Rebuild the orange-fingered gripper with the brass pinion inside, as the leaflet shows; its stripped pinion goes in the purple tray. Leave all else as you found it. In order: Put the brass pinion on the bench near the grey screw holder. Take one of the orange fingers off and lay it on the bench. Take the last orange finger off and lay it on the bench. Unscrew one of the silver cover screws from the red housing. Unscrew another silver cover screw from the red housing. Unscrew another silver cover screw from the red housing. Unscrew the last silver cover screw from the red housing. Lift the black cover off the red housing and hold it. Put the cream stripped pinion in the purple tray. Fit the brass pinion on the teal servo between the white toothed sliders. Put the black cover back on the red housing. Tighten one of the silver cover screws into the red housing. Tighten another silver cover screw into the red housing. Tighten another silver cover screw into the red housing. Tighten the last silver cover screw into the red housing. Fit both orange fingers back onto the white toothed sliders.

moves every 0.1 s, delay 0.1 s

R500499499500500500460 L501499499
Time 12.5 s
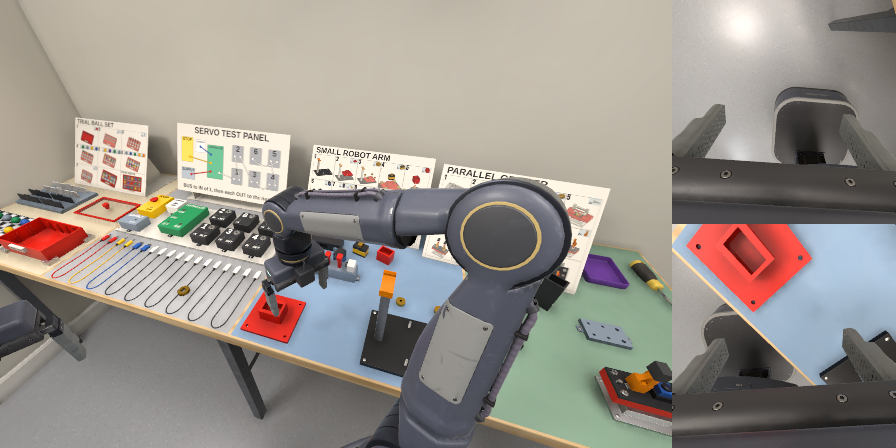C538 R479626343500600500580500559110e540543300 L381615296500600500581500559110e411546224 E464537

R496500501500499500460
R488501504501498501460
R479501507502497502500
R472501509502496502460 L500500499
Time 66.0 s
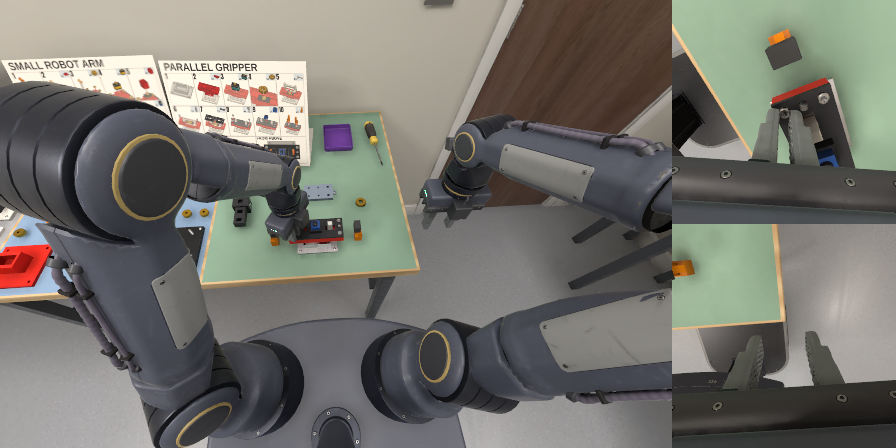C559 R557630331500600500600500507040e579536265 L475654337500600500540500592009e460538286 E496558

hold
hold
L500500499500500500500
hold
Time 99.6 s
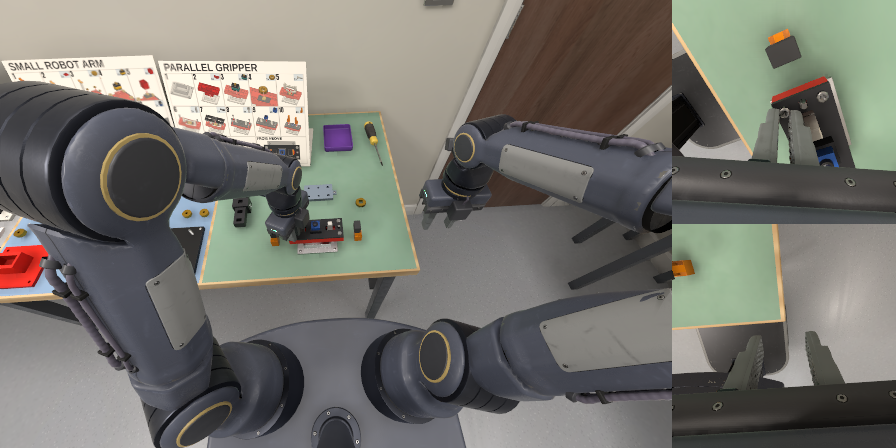C559 R557631331500600500600500507040e579536265 L475654337500600500540500592009e459538286 E496558

L499499499500500500507
hold
hold
hold
hold
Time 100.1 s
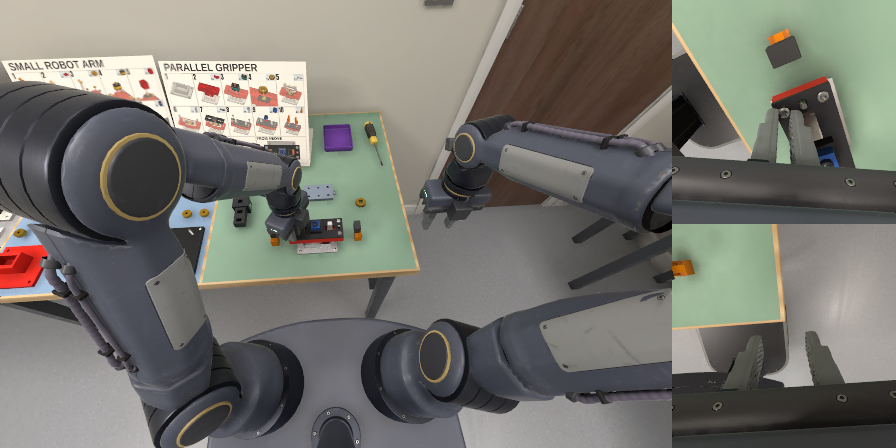C559 R557631331500600500600500507040e579536265 L475654337500600500540500592010e459538286 E496558

hold
L500500499500504500500
L499500498500524500500
L498500497500546500500
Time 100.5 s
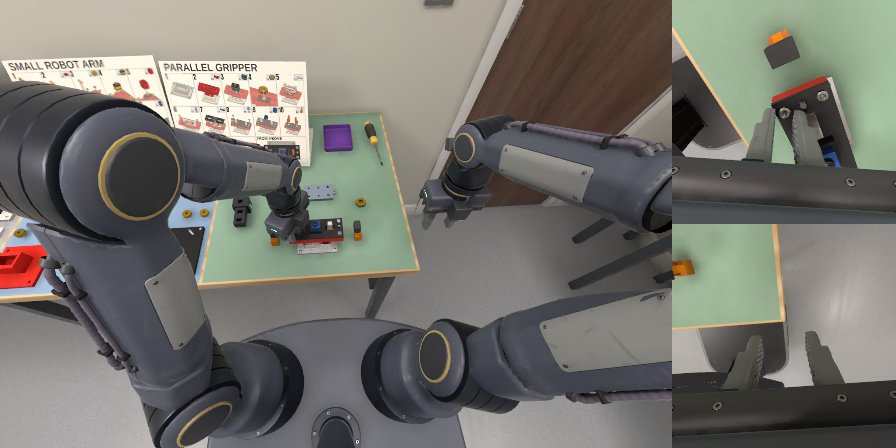C559 R557631331500600500600500507040e579536265 L475654337499600500545500589016e459538286 E496558

L497499497500557500500
L497499498500559500500
L497499498500558500500
L497500499500559500500
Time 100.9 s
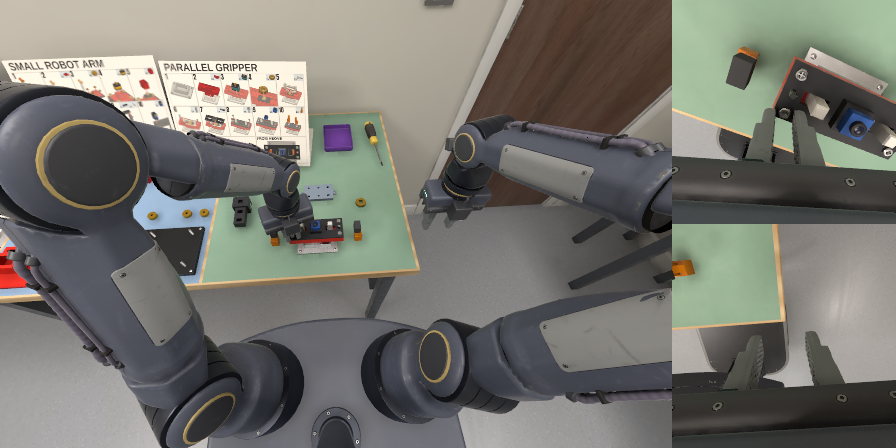C559 R557631331500600500600500507040e579536265 L474654336500600500596500527016e450538288 E496558

L497500499500559500500
L497499500500558500500
L497499501500558500500
L497499501500554500500
